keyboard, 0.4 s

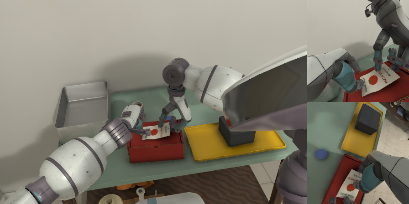R -4 762 854, -63 77 -4, 77 62 -18, 7, tips 21 39 153, 24 79 154, 9 55 88. L -101 766 873, 22 88 42, 5 42 -91, 34, tips 25 -34 152, 30 -88 154, 6 -88 155. Base. Camera 883, -4 60 80, 100 7 0

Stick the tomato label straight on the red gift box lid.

R> d37 r12 w2 middle 0 0 2 L> z17 thumb -4 5 0 B 0 0 -0.1
